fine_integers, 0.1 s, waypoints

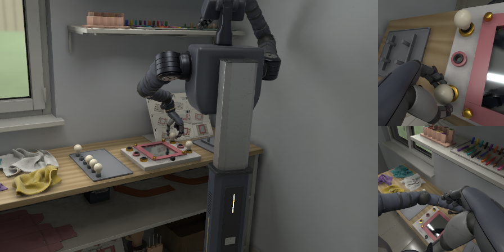R 288 -30 1458, -33 38 -87, 76 65 0, 96, tips 15 -12 123, 21 106 124, 4 106 125, -13 107 122, -28 104 102. L 573 53 835, 12 22 -97, 46 85 25, 35, tips 16 -21 124, 24 -71 125, 6 -71 125, -10 -43 56, -22 -41 51. Base. Camera -1413 618 1503, 91 -30 -28, -30 -95 5
28813,-2961,145841,-11057,-24103,-2947,9600,1495,-1206,12306,2111,10566,12424,395,10633,12532,-1254,10670,12162,-2815,10437,10222,57319,5253,83540,7406,29639,3739,3488,1550,-2113,12438,2429,-7086,12532,648,-7115,12539,-1025,-4307,5613,-2193,-4146,5097,0,0,0

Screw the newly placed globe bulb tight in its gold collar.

28775,-2849,145874,-11170,-24049,-2959,9600,1492,-1200,12307,2112,10562,12425,393,10631,12533,-1256,10666,12164,-2816,10434,10224,57309,5230,83538,-2358,31240,3882,4134,1530,-1899,12440,2416,-7295,12523,646,-7397,12538,-1032,-4271,5706,-2126,-4071,5123,34,1,-3
